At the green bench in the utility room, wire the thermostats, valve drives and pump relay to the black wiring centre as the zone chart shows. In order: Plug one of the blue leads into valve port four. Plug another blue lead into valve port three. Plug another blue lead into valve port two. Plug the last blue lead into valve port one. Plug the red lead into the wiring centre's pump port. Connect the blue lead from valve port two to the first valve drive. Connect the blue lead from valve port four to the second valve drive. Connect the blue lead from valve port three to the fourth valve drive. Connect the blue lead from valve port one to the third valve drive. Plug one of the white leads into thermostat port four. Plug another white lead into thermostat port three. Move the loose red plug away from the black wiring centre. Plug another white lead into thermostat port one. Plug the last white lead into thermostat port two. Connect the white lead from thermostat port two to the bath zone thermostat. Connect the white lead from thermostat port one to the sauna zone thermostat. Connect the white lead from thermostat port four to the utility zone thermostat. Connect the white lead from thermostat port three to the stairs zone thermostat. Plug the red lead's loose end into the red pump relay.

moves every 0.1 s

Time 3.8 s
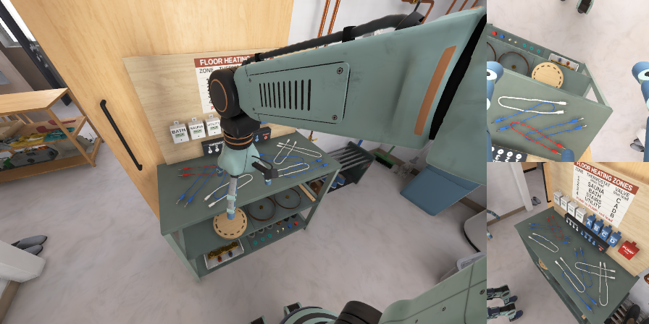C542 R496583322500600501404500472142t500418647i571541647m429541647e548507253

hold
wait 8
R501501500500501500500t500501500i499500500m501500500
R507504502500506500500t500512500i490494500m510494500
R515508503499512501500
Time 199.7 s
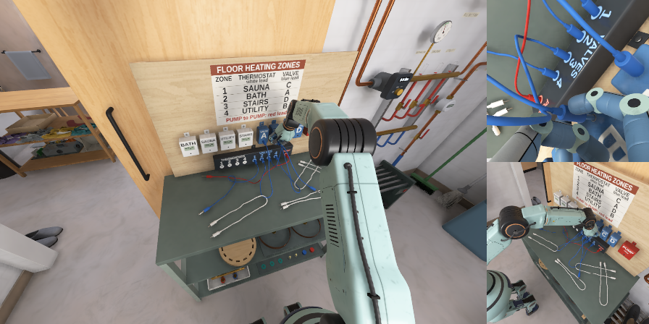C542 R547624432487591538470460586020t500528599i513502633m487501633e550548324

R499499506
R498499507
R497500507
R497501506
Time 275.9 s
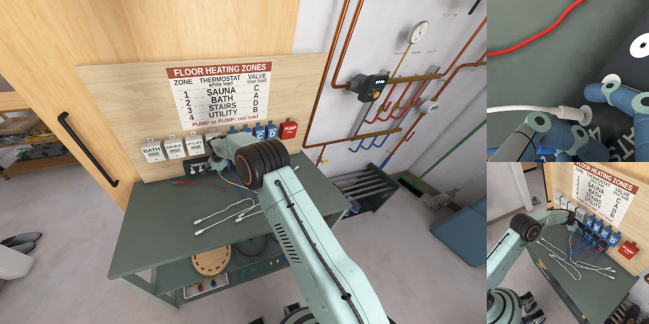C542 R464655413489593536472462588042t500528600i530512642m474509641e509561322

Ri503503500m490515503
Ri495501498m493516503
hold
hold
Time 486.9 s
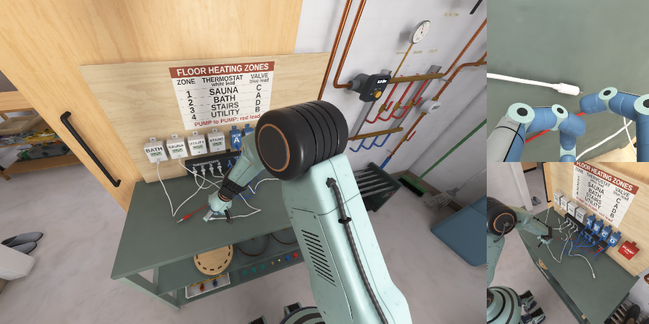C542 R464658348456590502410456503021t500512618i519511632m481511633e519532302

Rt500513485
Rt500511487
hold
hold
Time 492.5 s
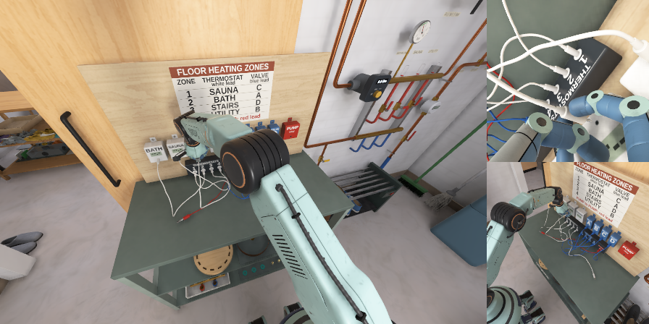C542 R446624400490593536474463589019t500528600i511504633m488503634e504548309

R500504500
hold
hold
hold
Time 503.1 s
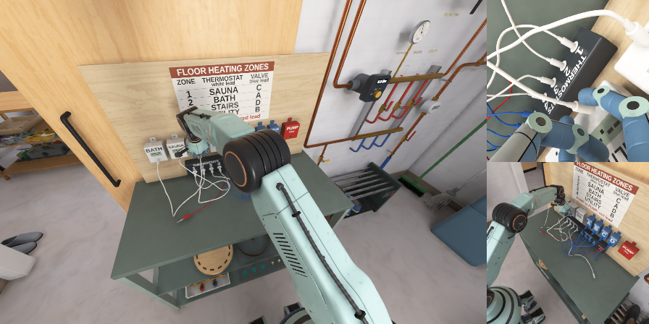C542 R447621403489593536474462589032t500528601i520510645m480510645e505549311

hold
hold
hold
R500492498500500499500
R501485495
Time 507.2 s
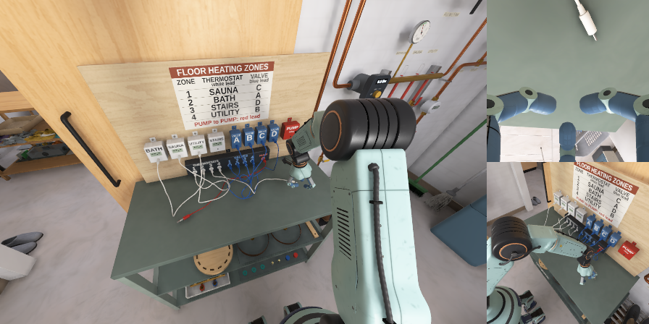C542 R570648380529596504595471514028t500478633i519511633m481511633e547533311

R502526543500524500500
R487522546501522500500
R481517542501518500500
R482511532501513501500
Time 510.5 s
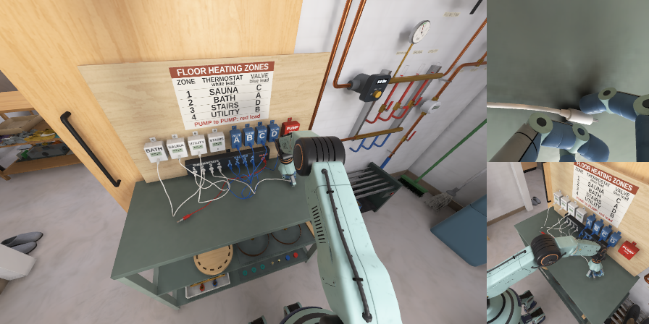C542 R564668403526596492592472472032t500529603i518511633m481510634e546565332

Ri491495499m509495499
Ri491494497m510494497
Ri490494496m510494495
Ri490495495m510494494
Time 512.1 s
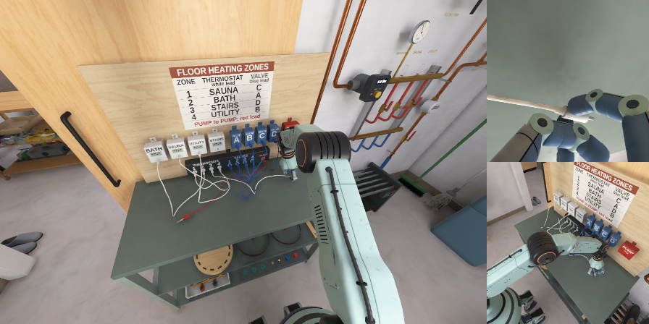C542 R564659403526596492592472472018t500528600i511503633m489503633e546560330

hold
R504498492500497500500
R508496482500492500500
R513492471500487500500
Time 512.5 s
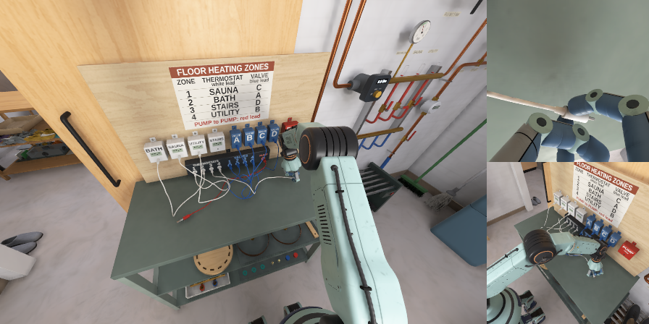C542 R567658397527596494594472480018t500528600i512503633m489503633e547555328

R514490462500484499500
R504486459500481499500
R491483461499479499500
R479481467499479499500
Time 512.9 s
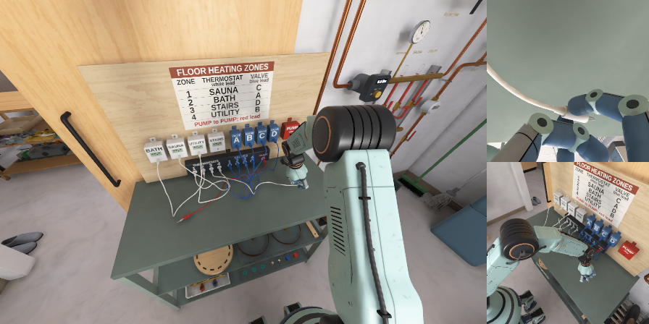C542 R566652381529596503595471508018t500528600i511503633m489503633e546537315

R471480472500481499500
R467479475500482499500
R466480477499482499500
R464481479499482499500
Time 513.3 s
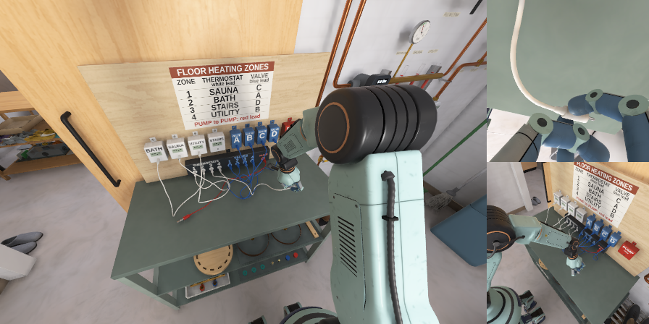C542 R552643371529595511589469534018t500528600i511503633m489503633e541526302

R463481481499482500500
R462482484500482500500
R461483488500483500500
R460484493500483500500
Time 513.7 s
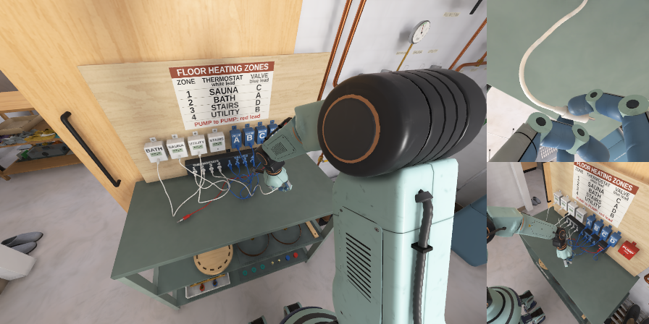C542 R535635365526595519576468556018t500528600i511503633m489503633e536519291

R458485497500482500500
R458485499500482500500
R458485499500482500500
R458486500500482500500
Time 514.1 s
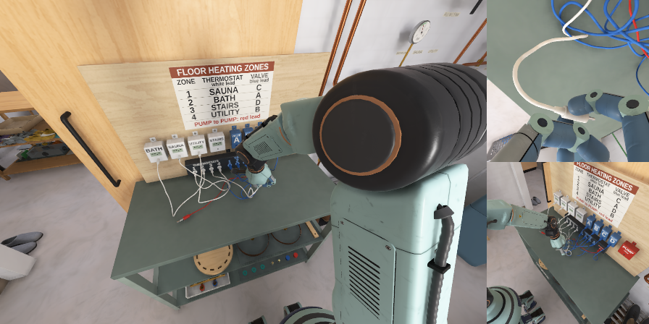C542 R518629364521594526560467573018t500528600i511503633m489503633e533517285

R458487502501482500500
R459488506501482500500
R461488512500481500500
R464490521500481500500
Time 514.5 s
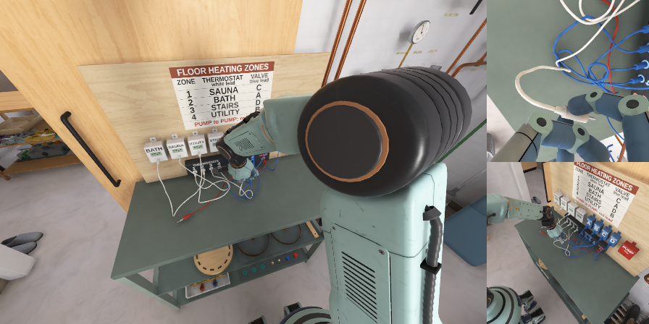C542 R498623368513594532534466587018t500528600i511502633m489503633e529518285

R466492528501481501500
R469495533501481501500
R473496535501481500500
R475497536501482500500
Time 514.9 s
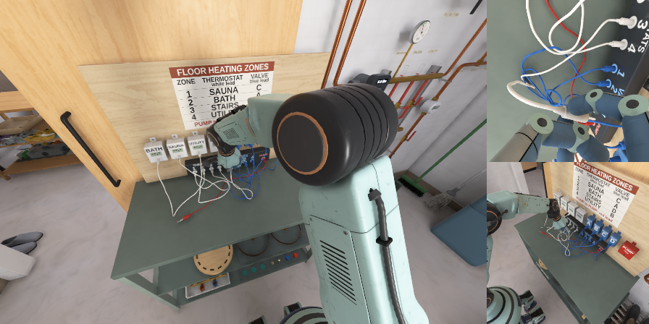C542 R486621381505594535511465593018t500528600i511502633m489503633e523523293

R475496537501482501500
R475496537502482501500
R475497536502483501500
R477500534501484501500
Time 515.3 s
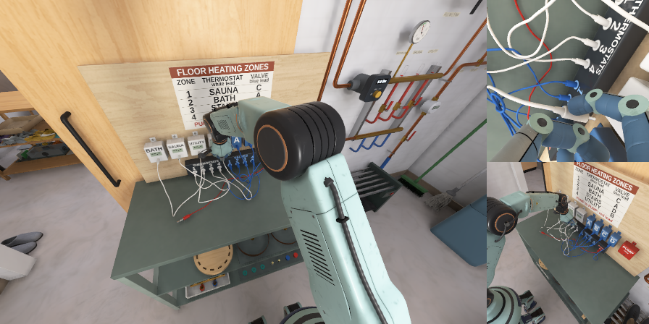C542 R474619399494593536484464592018t500528600i511502633m489503633e518532303

R480504530501486501500
R487511520501491501500
R494516511
R498511504
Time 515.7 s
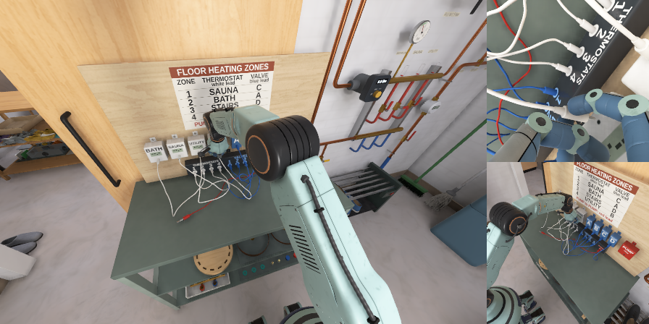C542 R469624406490593535474464590018t500528600i511502633m489503633e515542311

hold
hold
R500500500501500500500
hold
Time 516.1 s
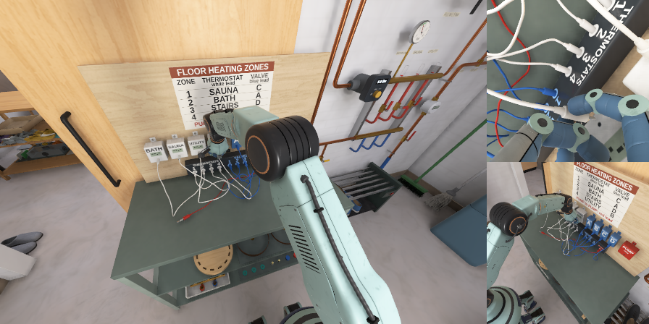C542 R469624406490593536474463589018t500528600i511502633m489503633e515542311

R500500500
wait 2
R501500503
R502500506500501501500
R502501508500502501500
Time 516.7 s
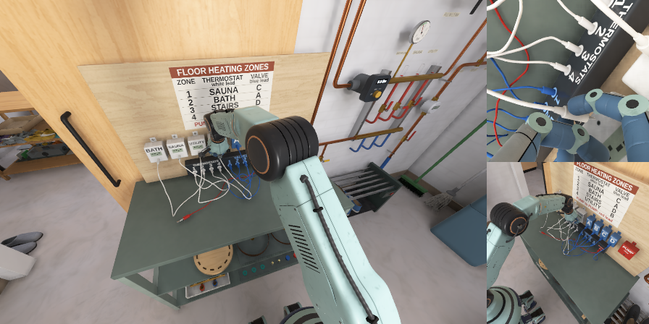C542 R469624407490593536475462589018t500528600i511502633m489503633e515542311

R502501508
R501500507
R500499506
R499497505
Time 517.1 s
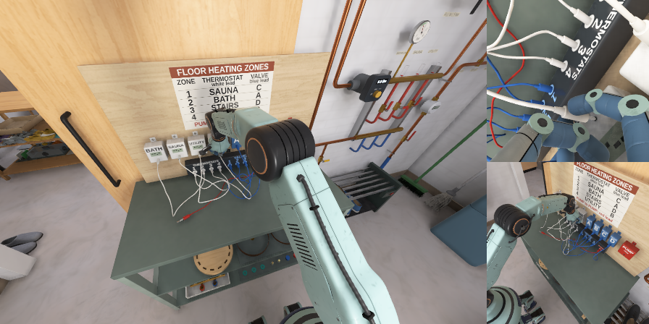C542 R470624410490593536476462590018t500528600i511502633m489503633e515545313

R498497503
R498497503
R497499504
R498501505
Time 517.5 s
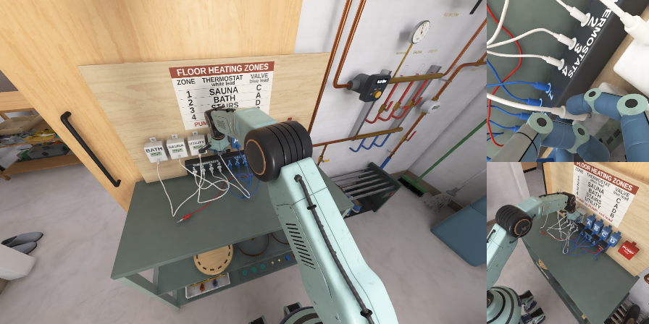C542 R469623412490593536476462590018t500528600i511501633m489501633e514546314

R499501506
R499499507
R499499506
hold
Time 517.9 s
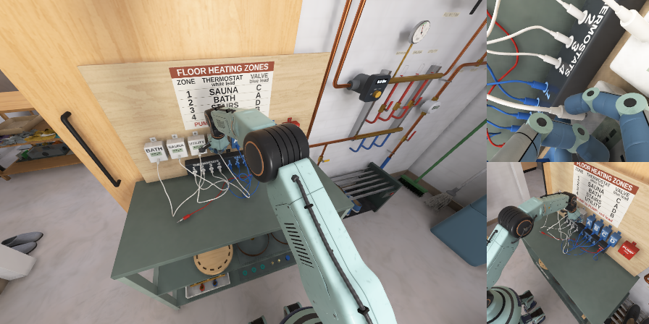C542 R469623414490593536476462590018t500528600i511499632m489500632e514548316

hold
hold
Rt500500499i507504500m493504500
Ri511512508m489511508
Rt500500501i509515508m490514508
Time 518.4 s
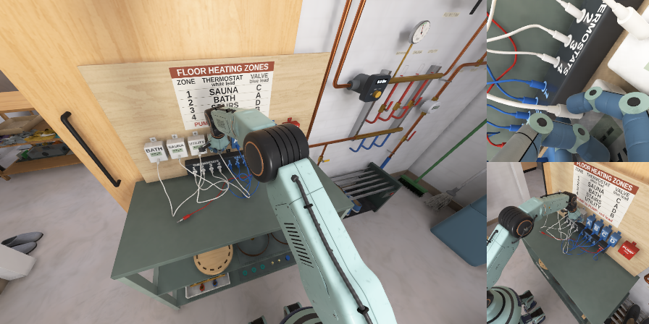C542 R469623414490592537476462589020t500528599i513500632m487501632e514548316

Rt500499500i511513507m488511507
R499500501i513511505m488509505
Rt500500501i514510505m485509505
Rt500501503i514510505m486508504
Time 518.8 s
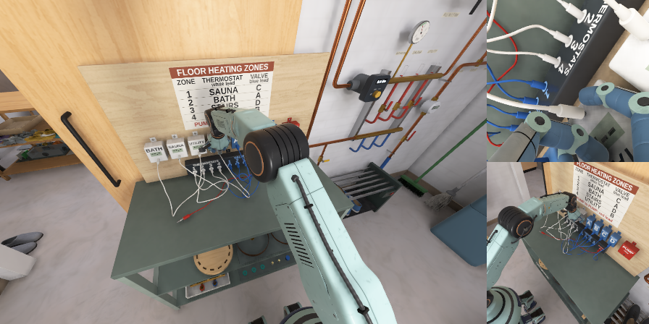C542 R469623414490592537476462589040t500527599i525508640m472512642e514548316

R499501502499501500500i513511504
Rt500501502i510512503m500502500
R499501503i500509501m505500500
hold
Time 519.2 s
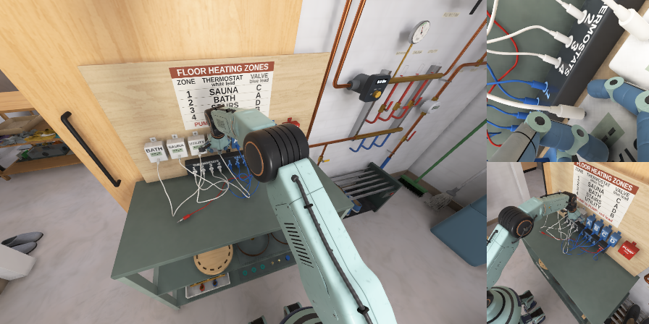C542 R469623414490593536476463590051t500528602i534512643m466514643e514548316

hold
R500500498500500500500m501501500
R502498494i500509501
R503497491500499500500i499507501m501500500
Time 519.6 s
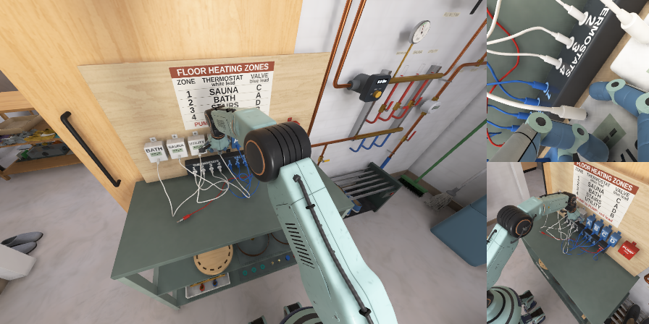C542 R469623412490593536476462589050t500528602i532517643m470514643e515546314

R504497490i498504500
R504497489i498502500
R503497490499499500500
R502499494
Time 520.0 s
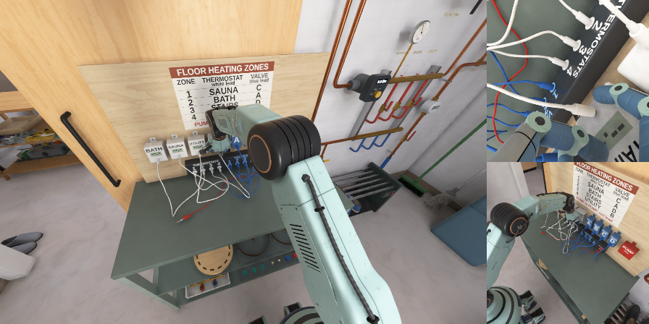C542 R470622408489593536474462589050t500528602i531521643m470513643e516541311

hold
hold
R500500500
Ri495493503m508499502
hold
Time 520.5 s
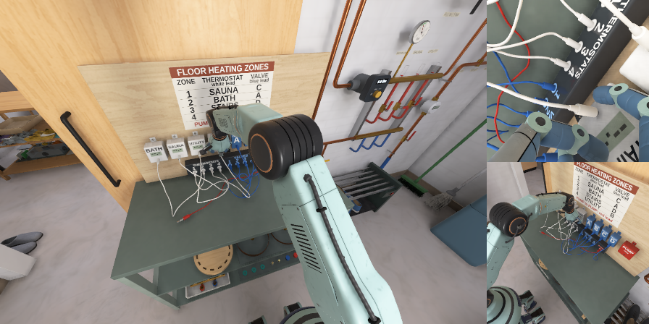C542 R471622407489593536474463589048t500528602i530520644m472513643e516541311

Ri495494502m508498502
Ri494495502m507497502
Ri492496501m507496501
Ri492495501m508496501
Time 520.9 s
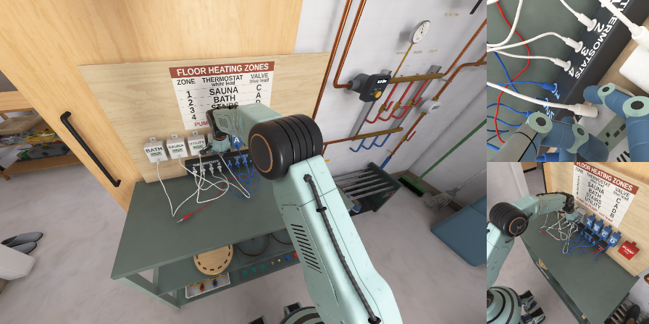C542 R471622407489593536474463589037t500528602i524514647m480511646e516541311

Ri490494499m509495499
Ri489494498m510495498
Ri489493496m511494496
Ri488493496m511494496
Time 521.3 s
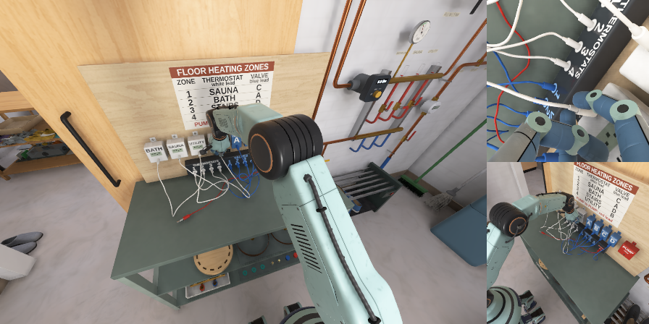C542 R471622407489593536474463589019t500528602i512507646m491505645e516541311

Ri488494495m511494496
Ri487494494m511494495
Rm513494493
Rm515494490
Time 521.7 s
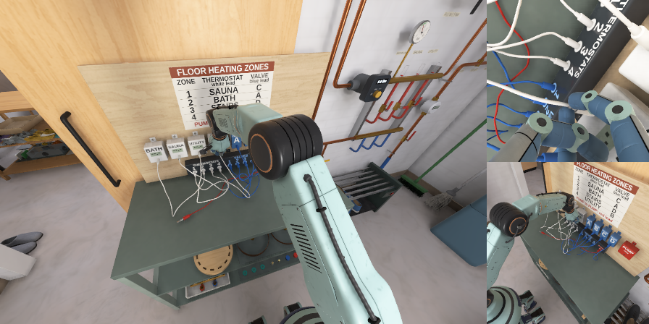C542 R471621408489593536474463589015t500528602i510504646m493503645e516541311

R500499499m516495490
R500498500m517496490
R500497501
R499497503
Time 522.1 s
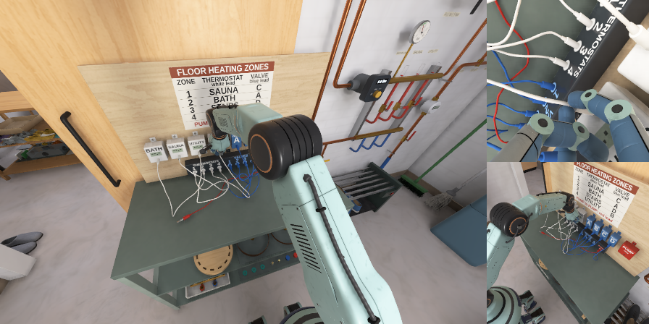C542 R471621408489593536474463589014t500528602i511502646m495501644e516541311

R498499504
R497501504
R497502505
R498502507
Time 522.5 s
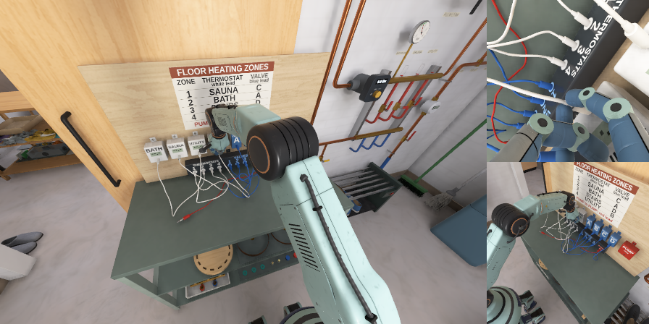C542 R470621409489593535474463589014t500528602i512499645m496497642e516543312

R500502508
R500502508m504506499
R500500509m506511499
R499499509
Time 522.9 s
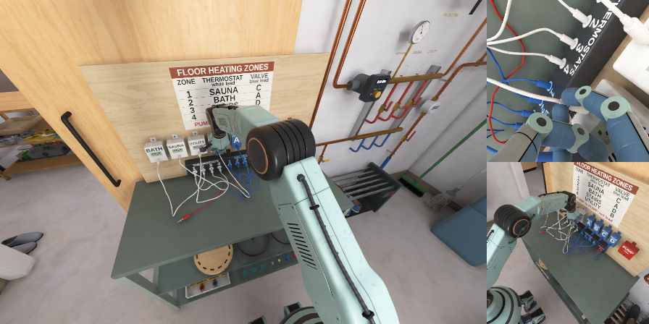C542 R470621411489593535474463589017t500528602i512495644m495494641e515545314

R497498510501500500500m507510500
R495499510t500500498
R494501510t500499497m508510500
R495501509
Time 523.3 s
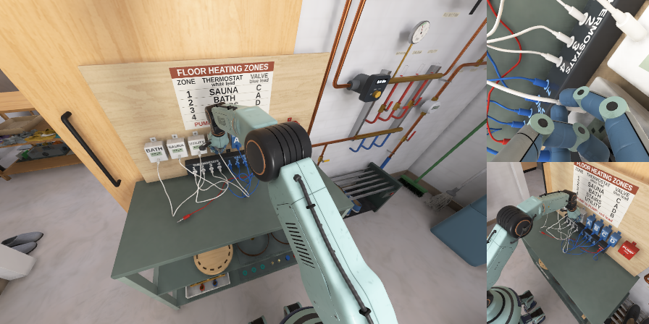C542 R469620413489593535474463589018t500528601i510492643m493492640e514547316

R496503509
R497504508
R498503508t500500501
R499502508
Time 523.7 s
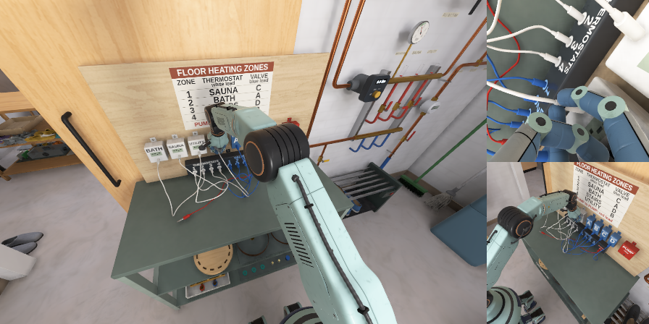C542 R469621414489593535474463589019t500527600i510491642m493491640e514548316

Rt500501502
Rt500501502
Rm507511501
Rt500500498
R499502506
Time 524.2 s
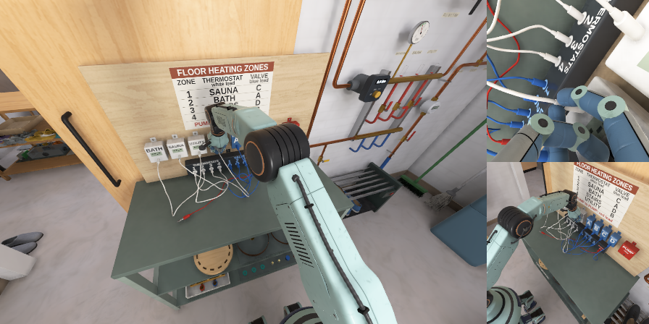C542 R469621414489593535474463589020t500528601i510490642m493490640e514548316

R500502502
R502502497
R503501493
R503501491
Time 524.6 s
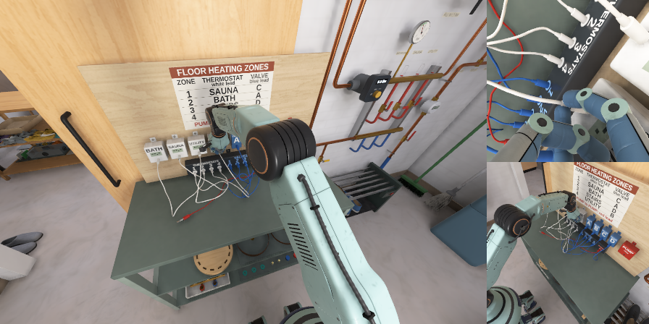C542 R470621411489593536474462589014t500528599i510498645m493499643e515544313

R502501494t500500502i487501495
R501501497i487497493m508501497
R501501499t500500502i487494492m509501496
Rm509502496
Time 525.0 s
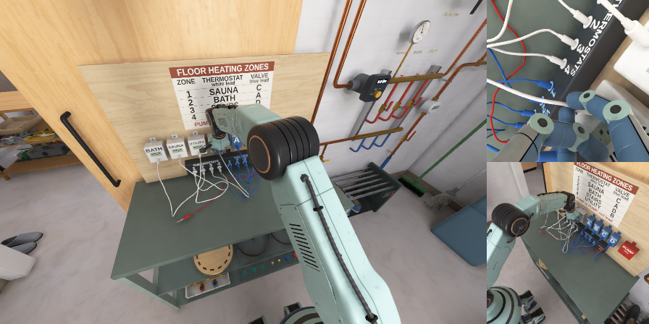C542 R470621409489593536474462589014t500528602i510501646m493502644e516543312

Rt500500499i506504500m492505501
Rt500499498i507505500m493504500
Ri507505499m492503499
Rt500500499i507505499m493503499
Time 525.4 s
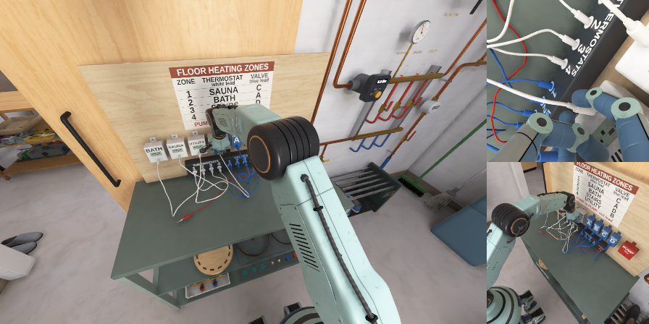C542 R470621409489593536474463589023t500527600i516506645m487506643e516543312

Ri508507501m490506502
Rt500500501i506506502m492506503
Rt500500501i503504502m495504503
Rt500500502
Rm500501501
hold
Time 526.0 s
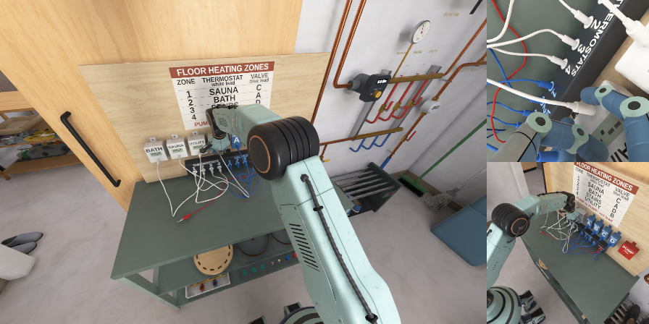C542 R470621409489593536474463589036t500528602i522512647m478512647e516543312

hold
R500492498
R501484495500500499500
R504480488
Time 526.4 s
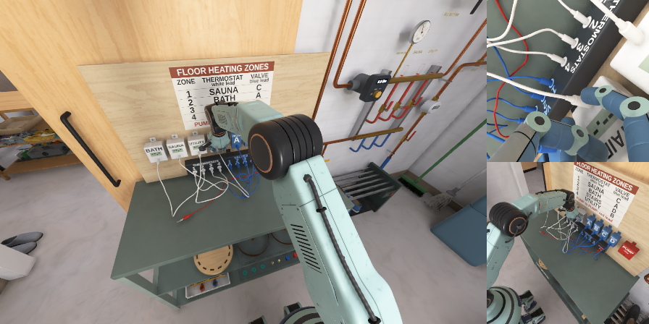C542 R470618408489593536474463589036t500528602i522512647m478512647e516541311

R506480480
R509482472
R510486467
R509490471
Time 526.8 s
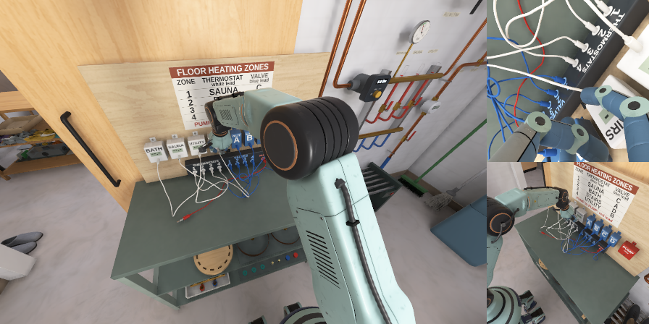C542 R474610395489593536474462589036t500528602i522512647m478512647e521530301

R506493479
R503497489
hold
hold
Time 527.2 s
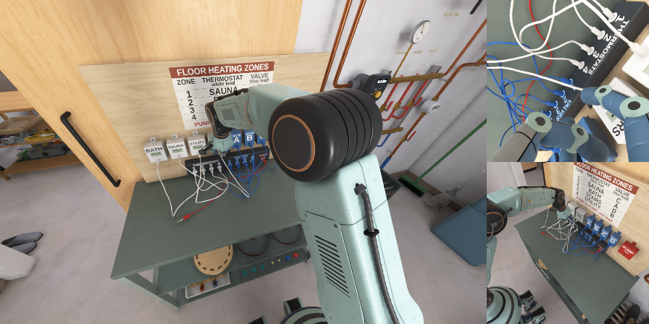C542 R475608391490593536474463589036t500528602i522512647m478512647e523526296

hold
hold
B500497500
B500490500
B500483500
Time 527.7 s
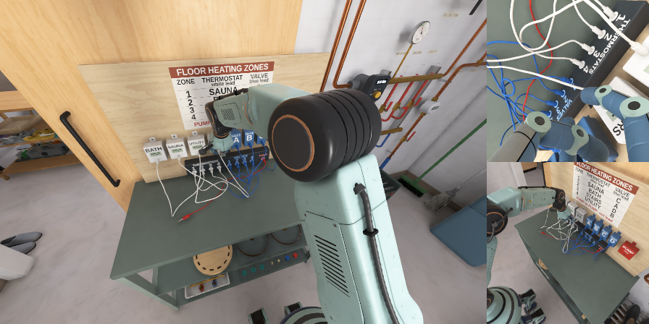C542 R476608391490593536474463589036t500528602i522512647m478512647e524526297

B500477500
B500472500
B500468500
B500466500
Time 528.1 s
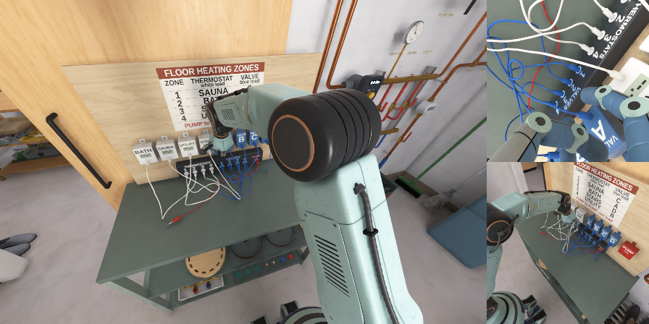C542 R476608391490593536474463589036t500528602i522512647m478512647e523526296

B500466500
B500467500
B500470500
B501475500
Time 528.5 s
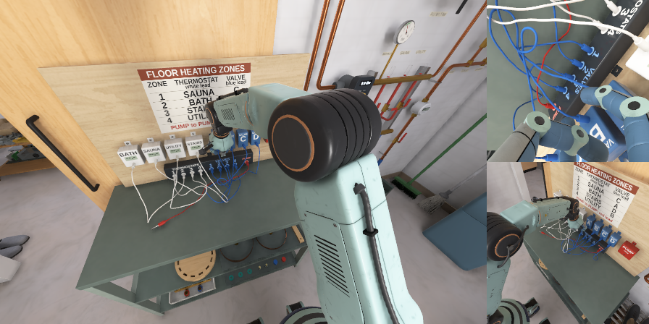C542 R475608391490593536474463589036t500528602i522512647m478512647e524526297

B501481500
B500487500
B500494500
hold
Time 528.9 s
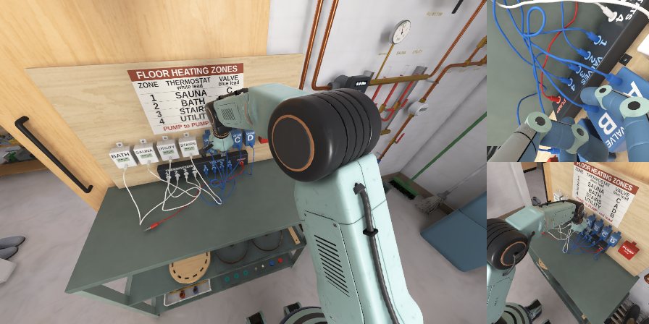C542 R475608391490593536474463589036t500528602i522512647m478512647e522526296

hold
hold
hold
R495502496500495500500t500496505i499500496m501499496
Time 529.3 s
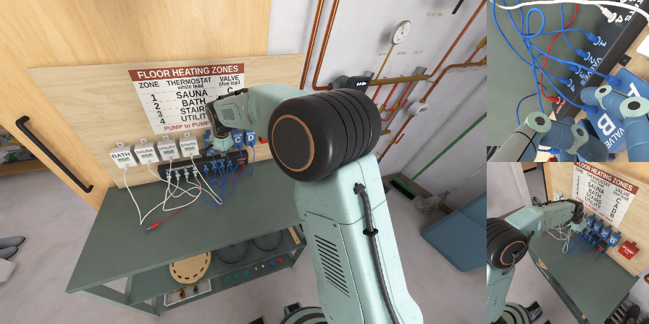C542 R475608391490593536474463589036t500528602i522512647m478512647e523526296

R487505490500489500500t500472523i500500489m500500489
R478509484501482501500t500457529
R471511479501476501500t500460523i499500490m501500490
R466510475501472501500t500474511
